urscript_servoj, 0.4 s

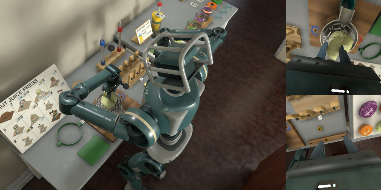R joints 98 93 -101 135 -93 89 43, 289 -356 203, -1 -1 -100, -1 -100 1, 64. L joints 92 18 -103 110 -93 78 -88, 362 13 160, 1 0 -100, 1 100 0, 36. Torso joints 450. Base. Camera -175 659 1395, 26 -50 -82, -80 -59 11
servoj([1.7152, 1.6209, -1.7713, 2.3542, -1.6217, 1.5488, 0.7419]) # right
rq_move(107) # right
servoj([1.6043, 0.3192, -1.7925, 1.9246, -1.6248, 1.3572, -1.5413]) # left
rq_move(172) # left
set_torso([0.450])
set_base([0.000, 0.000, 0.0000])

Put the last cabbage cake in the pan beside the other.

servoj([1.5986, 0.3197, -1.7972, 1.9219, -1.6322, 1.3527, -1.5432]) # left
rq_move(174) # left
